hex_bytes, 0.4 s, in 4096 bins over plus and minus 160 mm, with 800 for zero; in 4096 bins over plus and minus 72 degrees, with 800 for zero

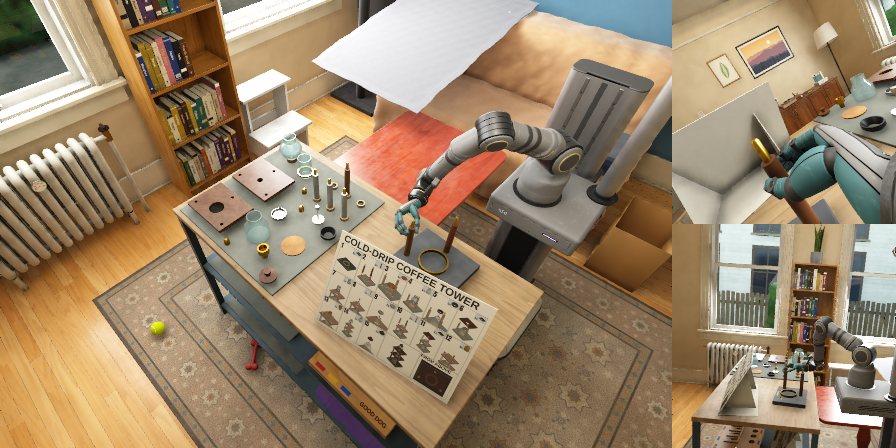R 218 922 776, 13 22 -97, -99 0 -13, 17, tips 13 23 105, 18 52 106, 3 53 106. Base. Camera 1063, -1 75 66, 100 1 0

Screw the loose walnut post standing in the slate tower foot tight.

8057F87F666C801859FE28349C97217F66F377080C7587AD800800800
